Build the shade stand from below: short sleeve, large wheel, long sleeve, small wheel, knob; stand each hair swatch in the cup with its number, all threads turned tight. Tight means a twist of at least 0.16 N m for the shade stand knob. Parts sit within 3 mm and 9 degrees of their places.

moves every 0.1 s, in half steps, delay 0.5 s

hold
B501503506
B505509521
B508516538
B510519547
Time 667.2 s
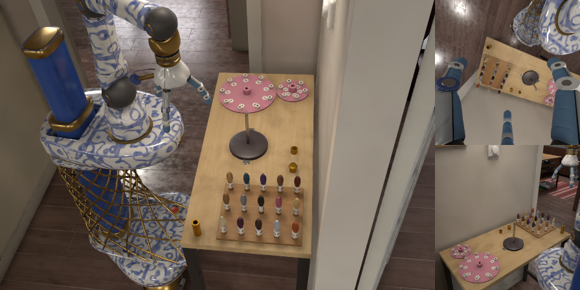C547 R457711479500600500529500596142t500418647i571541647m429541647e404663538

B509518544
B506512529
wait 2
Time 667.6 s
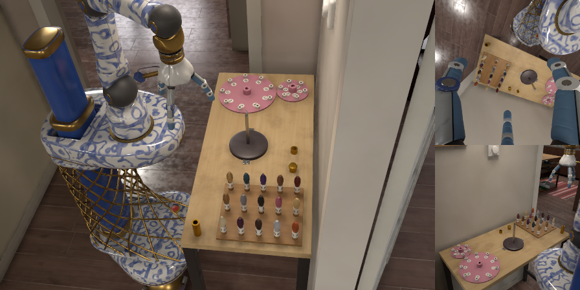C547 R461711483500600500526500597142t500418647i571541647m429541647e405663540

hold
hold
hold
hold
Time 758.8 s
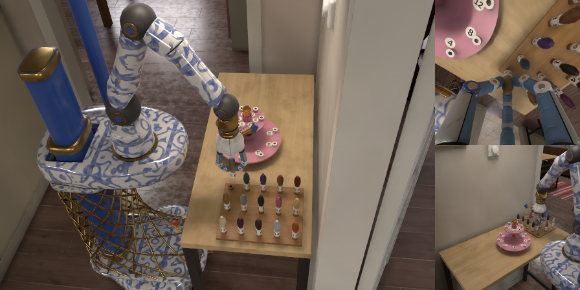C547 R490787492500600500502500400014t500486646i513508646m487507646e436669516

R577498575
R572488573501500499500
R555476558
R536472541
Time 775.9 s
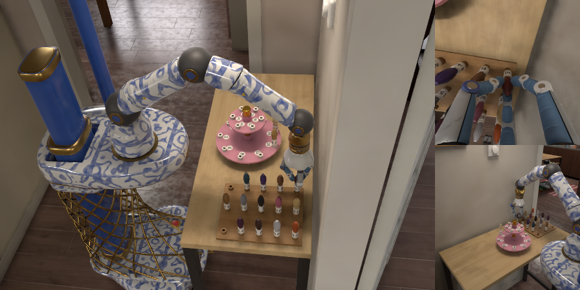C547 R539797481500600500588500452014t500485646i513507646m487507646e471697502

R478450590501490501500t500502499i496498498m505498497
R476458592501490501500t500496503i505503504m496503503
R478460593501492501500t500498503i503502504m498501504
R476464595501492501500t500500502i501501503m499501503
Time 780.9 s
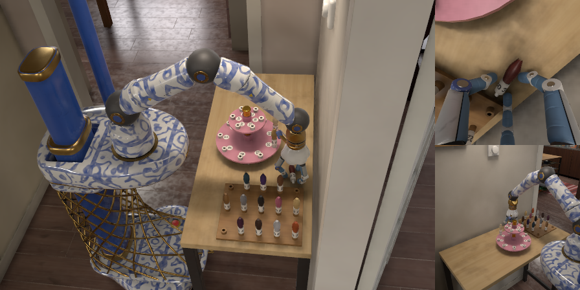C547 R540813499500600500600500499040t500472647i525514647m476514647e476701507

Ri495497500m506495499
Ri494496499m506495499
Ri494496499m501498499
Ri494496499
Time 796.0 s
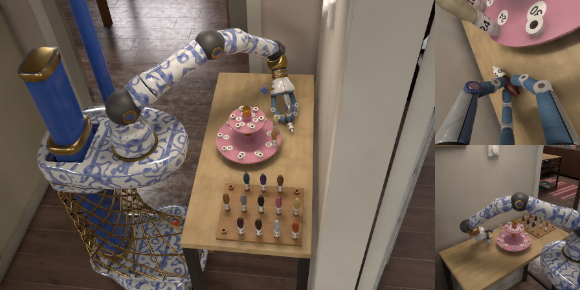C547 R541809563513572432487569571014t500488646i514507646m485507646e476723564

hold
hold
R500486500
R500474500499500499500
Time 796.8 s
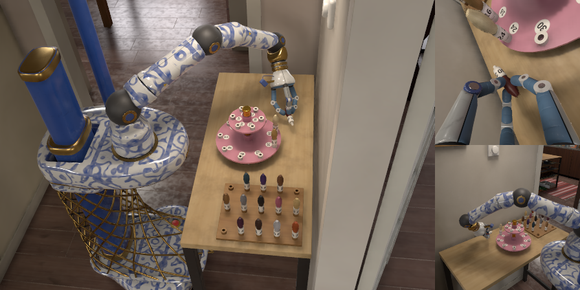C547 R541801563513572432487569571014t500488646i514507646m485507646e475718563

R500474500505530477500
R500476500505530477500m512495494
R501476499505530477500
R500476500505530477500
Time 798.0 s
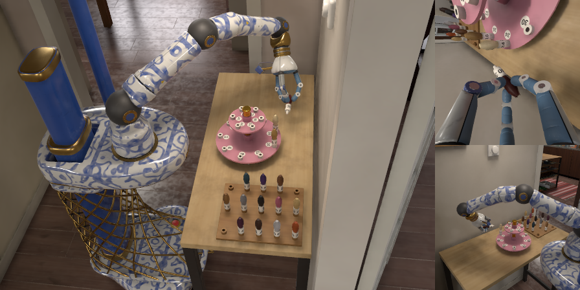C547 R541785563508573433545558568014t500488646i514507646m485507646e472713563

R500476500502530477500
R500476500502530477500
R500476497502530477500
R500476500502530477500
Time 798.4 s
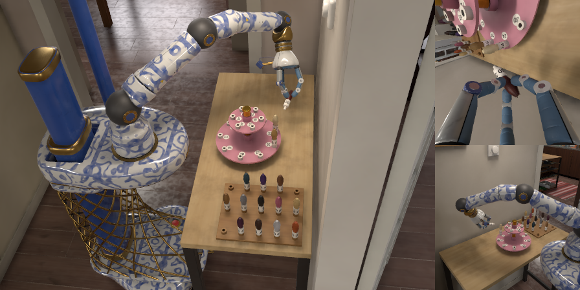C547 R541780563505574433567547557014t500488646i514507646m485508646e472712563

R500476500502530477500t500505498i487497494
R500476500500530479500m512496494
R501476499500530479500
R501476499500532479500i488497494
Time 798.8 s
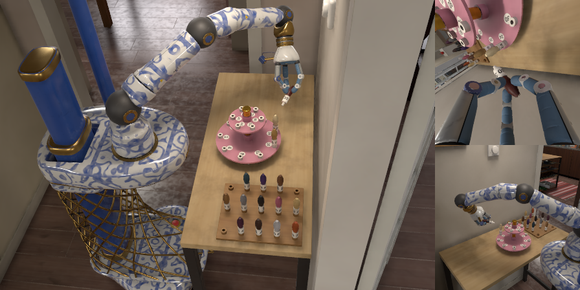C547 R541775563503575433585533541014t500488646i514507646m485508646e471712563

R501476499502532477500m513495494
R500476500500530479500t500504498
R499474499500530479500
R500476500500530479500m513496494
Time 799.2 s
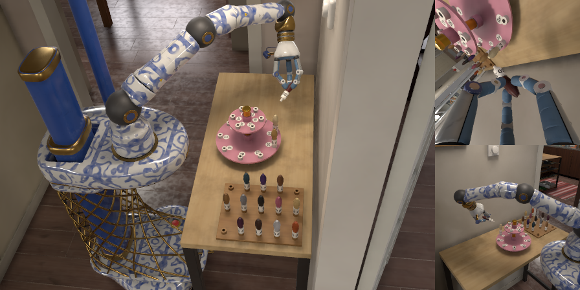C547 R541770563501575434596517521014t500488646i514508646m485508646e471712564

R501476499499532477500
R500478497498532479500
R497478497498530479500
R496480499499528480500
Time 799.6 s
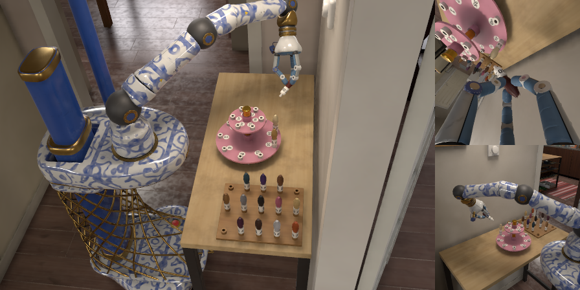C547 R541765563498576435600501499014t500488646i514508646m485508646e472713564

R497488500501518487500
hold
hold
hold
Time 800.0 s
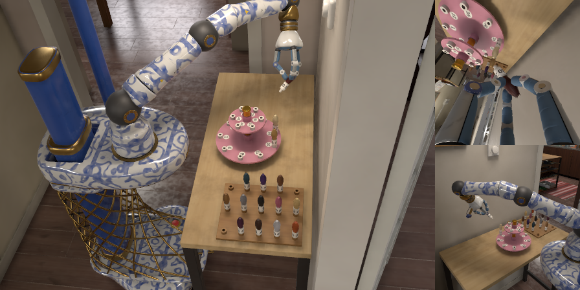C547 R541760563495576435596485476014t500488646i514508646m485508646e473716564

R496494499500512492500
R491488498498526482500
R487488496498532479500
R487490496498532479500
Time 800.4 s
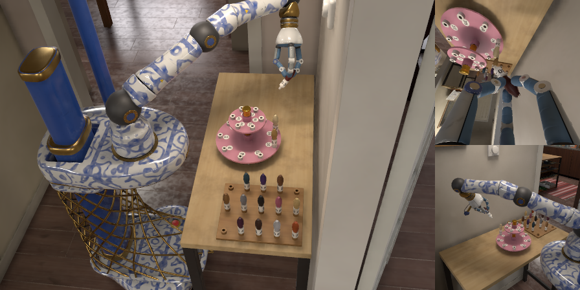C547 R540757563494577436590476463014t500488646i514508646m485508646e473716564

R484492497498530479500
R481494497498530479500
R479496497498530479500
R478498494498532479500
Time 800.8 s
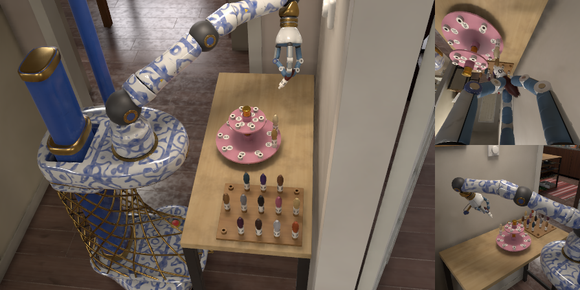C547 R539756563493577436585470456014t500488646i514508646m485508646e473715564

R476498494498532479500
R477498495498532479500
R477500495496530480500
R477500495496530480500
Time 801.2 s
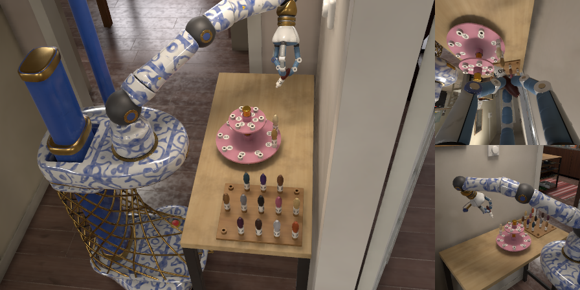C547 R536754562491577436567458439014t500488646i514508646m485508646e470711564

R477500495498532479500t500503498
R477498495498532479500
R477500495496530480500
R477500495493532481500
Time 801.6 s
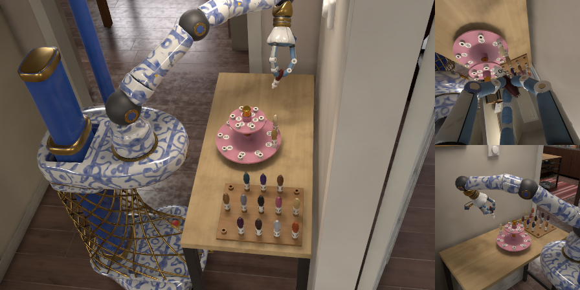C547 R531754561488577437544447427014t500488646i514508646m485508646e466704564

R479502497495532479500
R483504495495530479500
R483506495495530482500
R484510497495528485500
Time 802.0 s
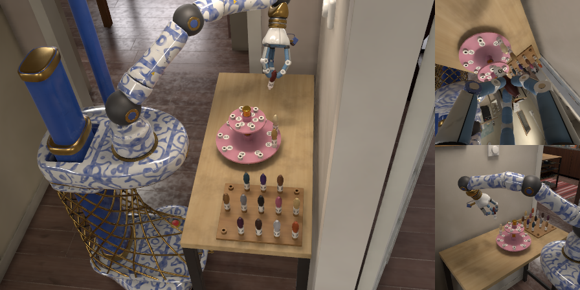C547 R526754560486577438518441421014t500488645i514508646m485508646e462700564

R486524498497516489500
R489540498
R493552499
R497562500501500501500
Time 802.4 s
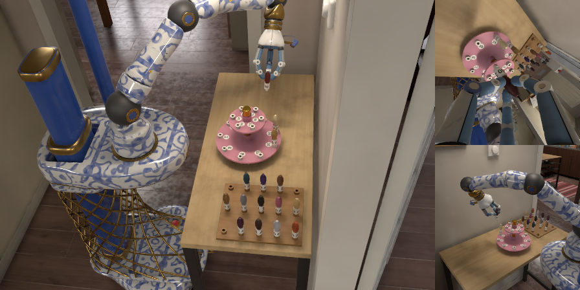C547 R522755559484577439491437423014t500488645i514508646m485508646e459697565

R499566499e513514504
R499566499t500503499e513516504
R500564500m514496493e512520508
R500562503e512522511
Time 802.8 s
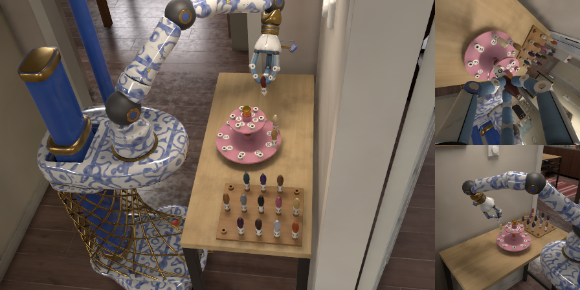C547 R519760559483577439476436427014t500488645i514508646m485508646e457696566

R500552500
R499538499i487498495
R500520500
hold
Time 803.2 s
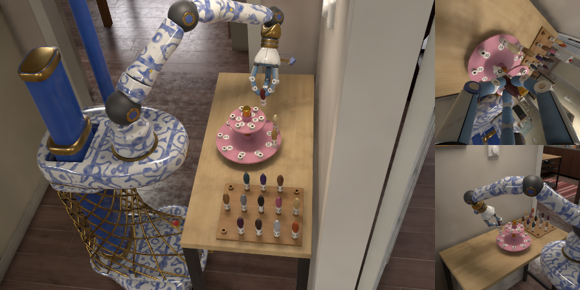C547 R519774558482577439476436427014t500488645i514508646m485508646e459699567

R500498500
hold
hold
hold
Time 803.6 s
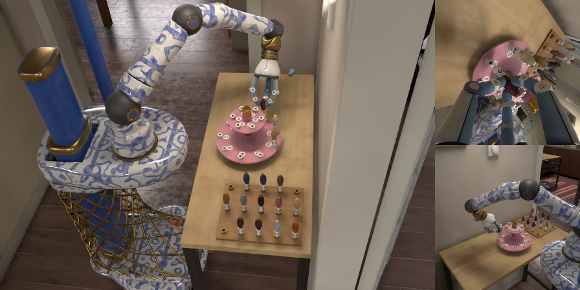C547 R519785559482577439476436427014t500488646i514508646m485508646e461703569

R500500500499500499500i487497494
R499502501
R499502501497500500500
hold
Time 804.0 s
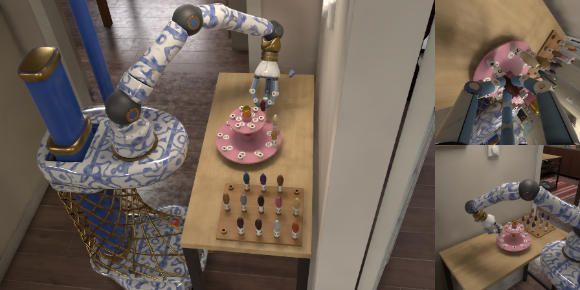C547 R519785559482577439476437426014t500488646i514508646m485508646e461703569

hold
R500508500
R499516501499500499500
R499518501
R500514500i487498494
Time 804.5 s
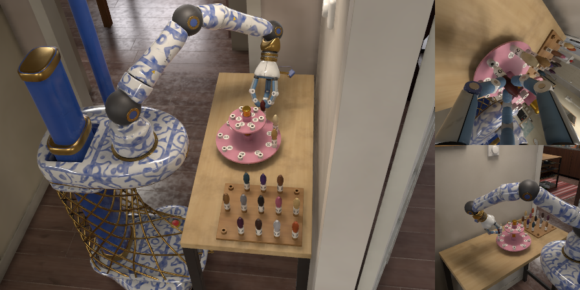C547 R519786559482576438476436427014t500488646i514508646m485508646e461704570

R499512499
R499512499
R500512500
R500510500t500502499i490498495m510497495
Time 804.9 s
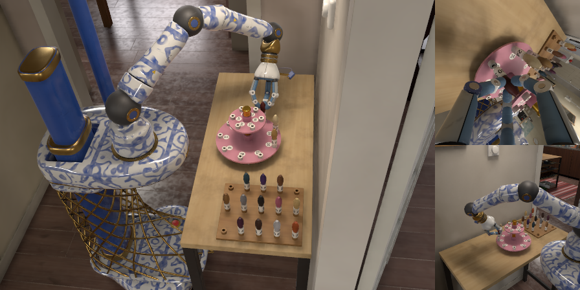C547 R518788559483576437476435428014t500488646i514508646m485508646e462705570

Rt500501500i497499499m504499499
Rt500499500i501500500m499500500
Rt500498500i501500500m499500500
Rt500497500i501501500m499501500
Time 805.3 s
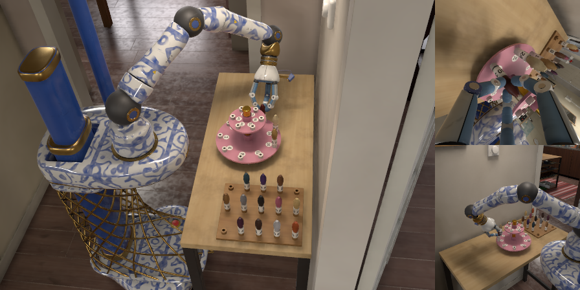C547 R518791559483576437476435428014t500488646i514508646m485508646e462706571

Rt500497500i502501500m498501500
Rt500493500i505503500m495503500
Rt500489501i508505500m492505500
Rt500490501i506504500m495504500
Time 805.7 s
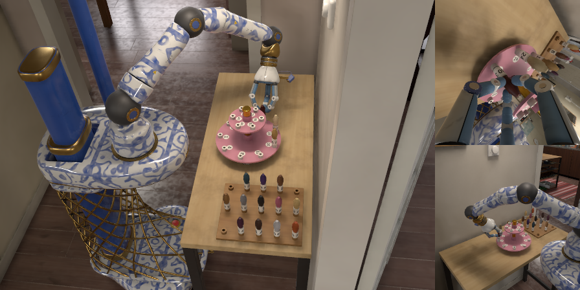C547 R518792559483576437476435428017t500487646i516508646m483509646e462707571

Rm498502500
hold
hold
hold
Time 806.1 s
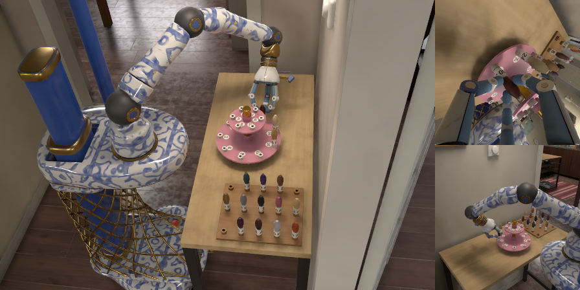C547 R518792559483576437476435428026t500481646i519510646m480511646e462707571

hold
R500490500
R500478500
R500468500
R499462499
R500454497508500500500
R500452497517500496500
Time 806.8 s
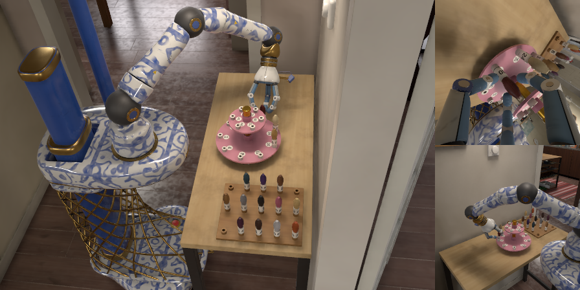C547 R518792559483576437476435428038t500473647i524514646m476514646e462707571

R500456497518502495500
R500468500515502495500
R500482500510500498500
hold
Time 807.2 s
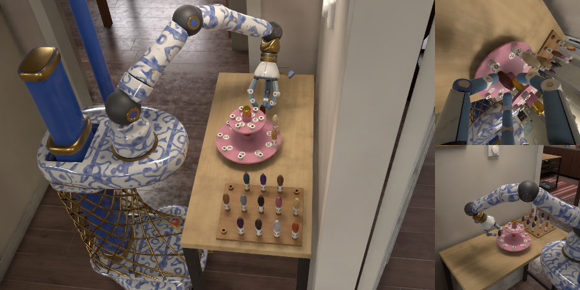C547 R518786559483576437476435428038t500473647i524514646m476514646e461704570

R500498500500500500500
hold
R500500500501500499500
R499494499511500497500
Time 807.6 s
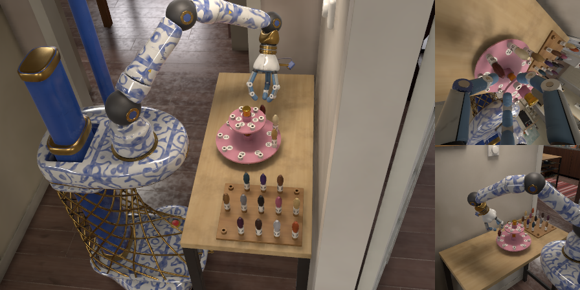C547 R518777559485583447473445421038t500473647i524514646m476514646e458695565

R500488497521500495500
R500484497528500493500
R500482497531500490500
R498480496533500490500
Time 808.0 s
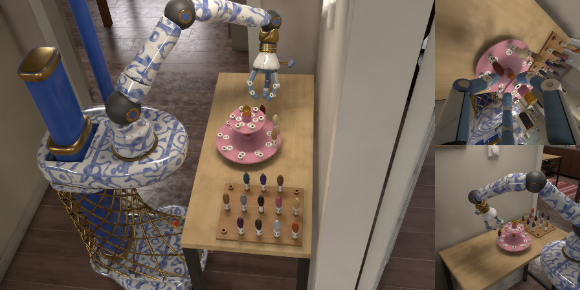C547 R518777559485584448473446420038t500473647i524514646m476514646e457694564

R498480496532500491500
R500482497532500491500
R500484497532500491500
R498484496529500491500
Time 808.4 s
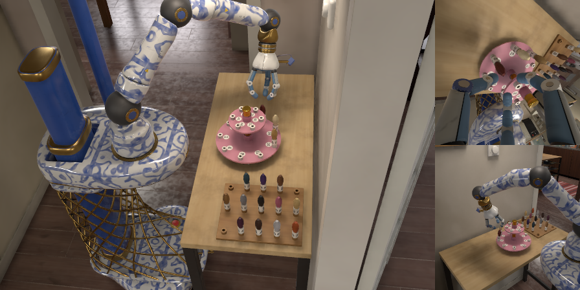C547 R518775559488591459472458414038t500473647i524514646m476514646e455689559

R498486496526502492500
R500492497517502496500
hold
R501500501
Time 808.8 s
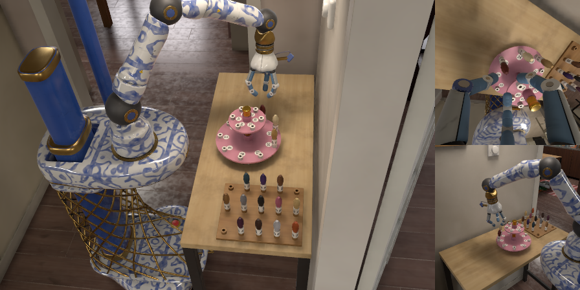C547 R519772559495598482470481407038t500473647i524514646m477514646e449680549

hold
R500498497t500503500i498499500m502499500
R501498487500496500500t500505500i496498500m504498500
R504500471500494500500
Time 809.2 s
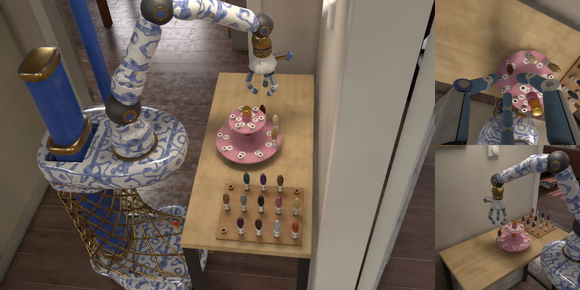C547 R518769559500600500469500405038t500473647i524514646m477514646e446675542

R509502446500490500500t500501500i499499500m501499500
R513504423500484500500t500505498i495497498m505497498
R518506406500480500500t500501500i498499500m501499500
R519508396500480500500t500502499i498499499m502499499
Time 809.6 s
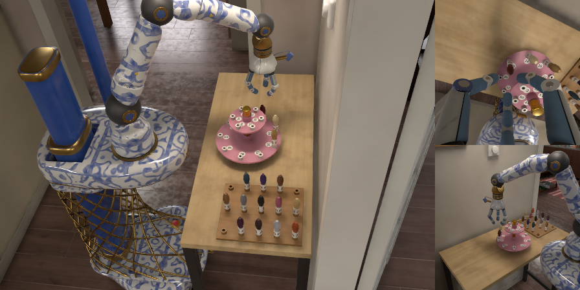C547 R518769559500600500469500405037t500474647i523513646m477513646e446675542

R520510391499478499500t500504499i495497498m505497498
R520510391499478499500t500499501i500500501m500500501
R519510393500478500500
R517512392500478500500
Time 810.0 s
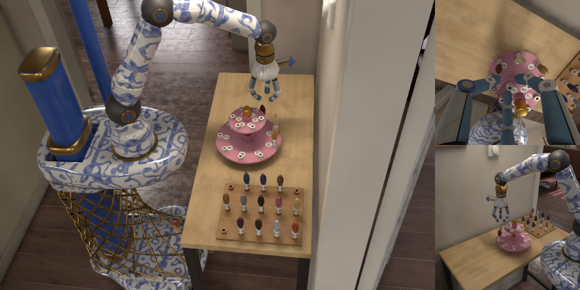C547 R520769549500600500476500403029t500479646i520511646m480511646e447675538

R519512393499478499500
R519512393499480499500
R519510393499480499500
R519510393499478499500
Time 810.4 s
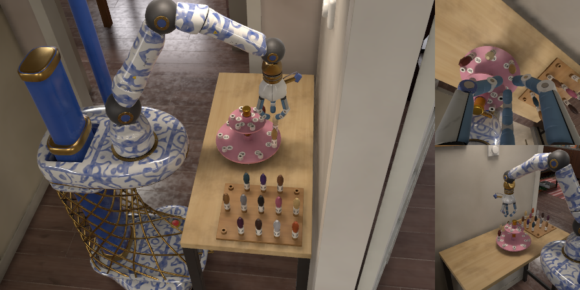C547 R524771526500600500492500400021t500482646i516509645m484509645e451676531

R519510393500478500500
R519510393500478500500
R519508393499478499500
R517506394499480499500
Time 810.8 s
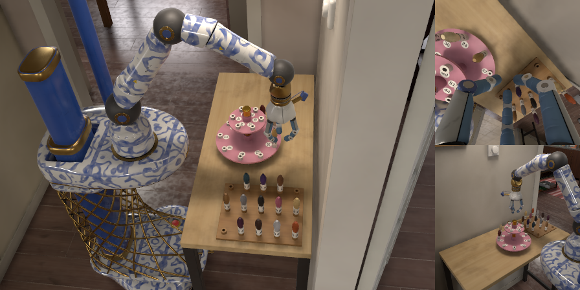C547 R528774504500600501508501400026t500479647i518510647m482510647e456679522

R515512409499482499500
R512520427499484499500
R506540457499486499500
R503554481499488499500
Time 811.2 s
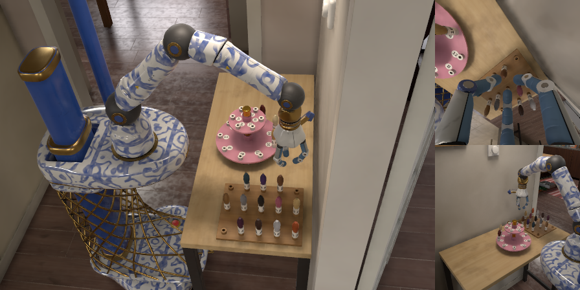C547 R532776481499600501523501403026t500479647i518510647m482510647e463686511

R503552494499492499500
R500536500
R499518501500498500500
hold
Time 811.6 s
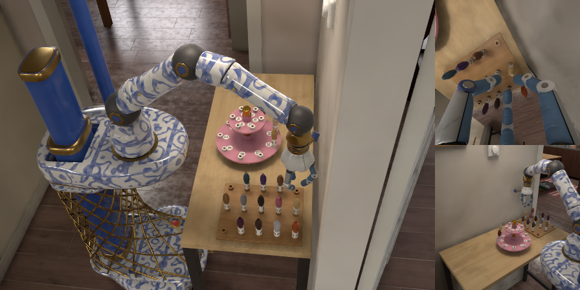C547 R536779462500600501536501407026t500479647i518510647m482510647e468694500

hold
hold
R500500500
R500502500
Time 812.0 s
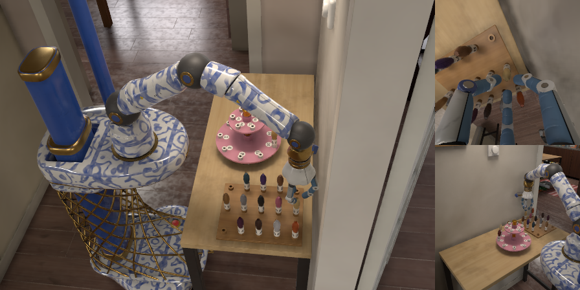C547 R536789459500600500542500409026t500479647i518510647m482510647e471698498

R500510500
R499520501
R500530500
R500534500t500503500i497499500m502499500
R500528500t500506500i496498500m504498500
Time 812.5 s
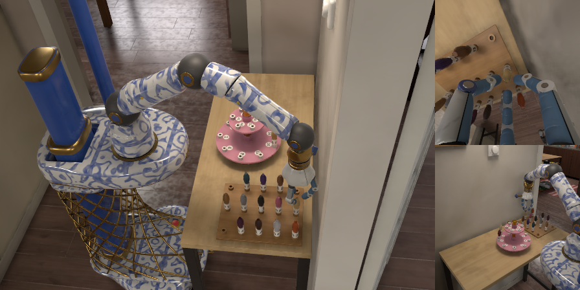C547 R536790460500600500543500410026t500479647i518510647m482510647e471698498

R500518500i495497500
R500508500t500506500i495497500m504497500
Rt500506500i495497500m504497500
Rt500502499i497498499m503498499
